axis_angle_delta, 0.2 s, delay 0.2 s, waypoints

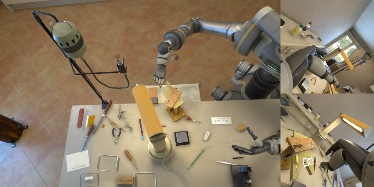R 588 -395 258, 38 13 -91, 72 57 38, 14, tips 12 21 105, 13 58 105, 5 37 62, -8 34 55, -18 33 50. L 588 103 395, 7 -99 12, -99 -6 9, 81, tips 13 10 103, 18 -89 104, 3 -89 105, -11 -90 102, -24 -88 86. Camera 960 48 1387, -20 -39 -90, -72 68 -14

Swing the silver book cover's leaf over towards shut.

right position: -1.6 1.0 -0.8; rotation: 0.25 0.32 0.91 7.1; gripper: 1.4; thumb: 0.0 0.0 0.0; index: 0.0 0.0 0.0; middle: 0.0 0.0 0.0; little: 0.0 0.0 0.0
left position: 0.0 0.0 0.0
